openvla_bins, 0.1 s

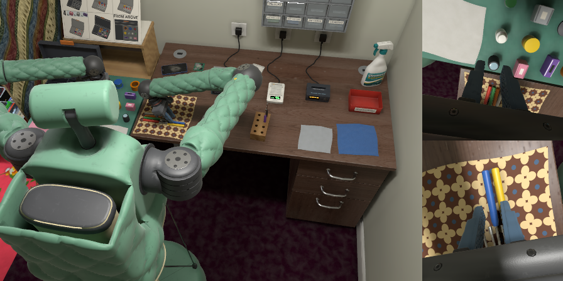R -194 -111 1908, 46 58 67, -19 80 -57, 23. L -495 -198 1829, 5 59 81, 18 -80 57, 23. Base. Camera 1673, -5 -59 -81

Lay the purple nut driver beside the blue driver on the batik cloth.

127 125 124 128 128 128 53 128 128 128 128 128 128 53 128 128 128
